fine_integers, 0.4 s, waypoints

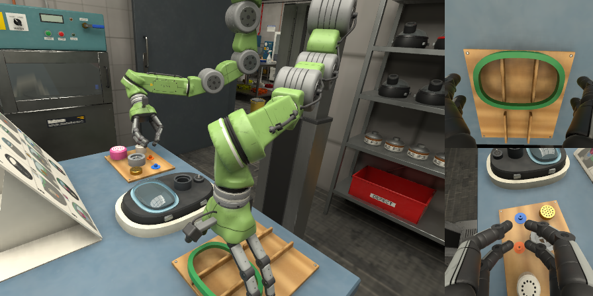R 506 -149 80, 5 68 -73, 100 -8 0, 17, tips 18 -17 147, 18 17 147, -18 17 147, -18 -17 147. L 588 411 48, 0 0 -100, 8 -100 0, 126, tips 19 91 135, 18 -91 135, -18 -91 135, -18 91 136. Base. Camera 819 675 435, -57 -72 -39, -80 59 6
50570,-14930,8025,-18641,-17196,-7265,1739,1842,-1677,14676,1842,1662,14651,-1842,1662,14675,-1842,-1686,14672,58759,41106,4768,31364,1317,10,12610,1870,9122,13519,1842,-9130,13537,-1842,-9103,13526,-1842,9112,13552,0,0,0

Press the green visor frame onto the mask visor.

50568,-14942,8027,-18641,-17192,-7258,1810,1842,-1687,14677,1842,1743,14674,-1842,1697,14686,-1842,-1666,14685,58817,41083,3290,31373,1310,18,12610,1870,9116,13523,1842,-9160,13518,-1842,-9089,13524,-1842,9133,13540,0,-1,2
